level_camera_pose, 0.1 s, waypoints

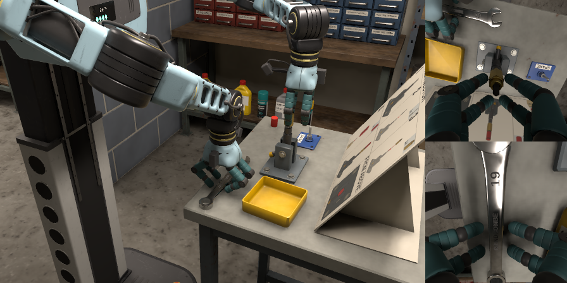R 17 580 768, 0 100 0, 89 0 -46, 29, tips 19 -22 109, 19 23 109, -19 23 109, -19 -23 109. L 194 431 838, 0 100 0, 31 0 95, 23, tips 19 20 131, 19 -20 131, -19 -11 128, -19 12 128. Base. Camera 575, -1 51 86, 100 1 0
R504645442500600500589500454029t500500500i500500500m500500500r500500500 L548608460500600500531500595023t500500500i500500500m500500500r500500500 B500500500

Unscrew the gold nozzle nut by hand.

R504645442500600500588500453030t500499500i500501500m500501499 L547608458500600500568500574027t500502500i500498500m500491503r500508503 B500499500
